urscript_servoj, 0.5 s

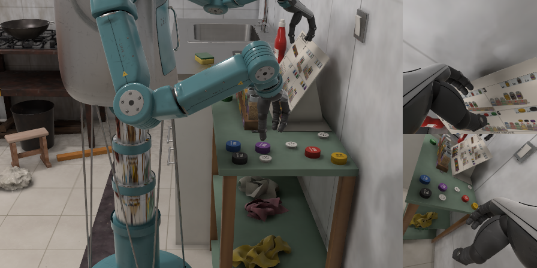R joints 17 34 4 103 65 -95 -47, 422 -309 213, 0 0 -100, 50 86 0, 54, tips 15 12 124, 21 81 126, 4 81 125. L joints 56 41 -46 100 29 -99 67, 542 304 299, 1 0 -100, -84 -55 -1, 55, tips 15 -12 125, 21 -82 125, 4 -82 125. Torso joints 479. Base. Camera 350 -1375 680, -8 91 -41, 100 10 1
servoj([0.3036, 0.5862, 0.0683, 1.7907, 1.1425, -1.6512, -0.8149]) # right
rq_move(111) # right
set_thumb([0.015, 0.012, 0.124]) # right
set_index([0.021, 0.081, 0.126]) # right
set_middle([0.004, 0.081, 0.125]) # right
servoj([0.9732, 0.7216, -0.8032, 1.7522, 0.5040, -1.7310, 1.1752]) # left
rq_move(108) # left
set_thumb([0.015, -0.012, 0.125]) # left
set_index([0.021, -0.082, 0.125]) # left
set_middle([0.004, -0.082, 0.125]) # left
set_torso([0.479])
set_base([0.000, 0.000, 0.0000])

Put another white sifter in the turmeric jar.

servoj([0.3073, 0.5859, 0.0658, 1.7841, 1.1416, -1.6505, -0.8176]) # right
rq_move(112) # right
set_thumb([0.015, 0.013, 0.124]) # right
servoj([0.9751, 0.7184, -0.8049, 1.7466, 0.5024, -1.7292, 1.1739]) # left
rq_move(107) # left
set_thumb([0.015, -0.011, 0.124]) # left
set_base([-0.009, 0.050, -0.2679])
